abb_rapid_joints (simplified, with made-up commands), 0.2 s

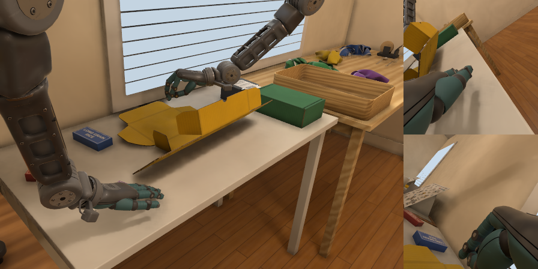R joints 0 46 -64 89 25 31 -2, 311 -88 857, 40 55 -73, 42 60 68, 0, tips 14 50 116, 25 48 125, 4 47 124, -12 51 122. L joints -25 57 -50 79 -42 34 29, 40 321 727, -1 -14 -99, 1 99 -14, 30, tips 55 -104 74, 27 -143 97, 4 -154 102, -17 -145 98. Torso joints 636. Base. Camera -450 680 1271, 56 -69 -46, -77 -64 4
T_ROB_R: MoveAbsJ [-0.3,45.7,-64.5,88.9,25.4,31.3,-1.7], v10, fine, tool0;
T_ROB_R: g_MoveTo 0.0;
T_ROB_R: Set_thumb [14.4,49.6,116.4];
T_ROB_R: Set_index [25.4,47.8,124.9];
T_ROB_R: Set_middle [3.7,47.4,123.9];
T_ROB_R: Set_ring [-12.2,51.0,121.7];
T_ROB_L: MoveAbsJ [-24.7,57.2,-50.2,78.5,-41.9,34.4,28.8], v10, fine, tool0;
T_ROB_L: g_MoveTo 29.8;
T_ROB_L: Set_thumb [55.5,-103.8,73.9];
T_ROB_L: Set_index [26.8,-143.2,96.6];
T_ROB_L: Set_middle [3.9,-153.8,101.6];
T_ROB_L: Set_ring [-17.5,-144.8,97.7];
Set_torso [635.9];
Set_base [0.0,0.0,0.0];

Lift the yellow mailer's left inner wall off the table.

T_ROB_R: MoveAbsJ [-0.5,45.8,-64.4,89.2,25.5,30.9,-1.9], v10, fine, tool0;
T_ROB_R: Set_thumb [9.3,40.7,120.1];
T_ROB_R: Set_index [26.7,51.3,126.1];
T_ROB_R: Set_middle [3.7,49.9,125.5];
T_ROB_R: Set_ring [-12.2,51.4,121.8];
T_ROB_L: MoveAbsJ [-23.5,56.3,-53.0,81.7,-44.3,30.1,32.0], v200, fine, tool0;
T_ROB_L: g_MoveTo 30.2;
T_ROB_L: Set_thumb [55.4,-103.9,74.3];
T_ROB_L: Set_index [26.9,-143.2,96.3];
T_ROB_L: Set_middle [3.9,-154.1,101.3];
T_ROB_L: Set_ring [-17.5,-144.0,98.4];
Set_base [-0.1,-0.2,0.0];
